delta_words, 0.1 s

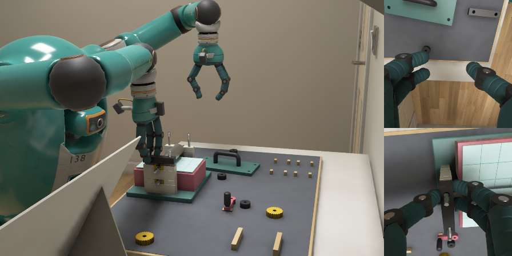R -110 365 1066, 4 100 1, 31 -3 95, 11, tips 0 -16 146, 12 12 147, -12 12 146. L 44 276 1349, 0 100 0, -95 0 30, 44, tips 0 31 145, 12 -30 147, -12 -30 147. Base. Camera 1285, -1 27 96, 100 2 0

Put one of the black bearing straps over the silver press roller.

R down 1 tipaway 0 open 2t500498500i500502500m500502500 L right 0 close 1t500499500i500500500m500500500 B500500500
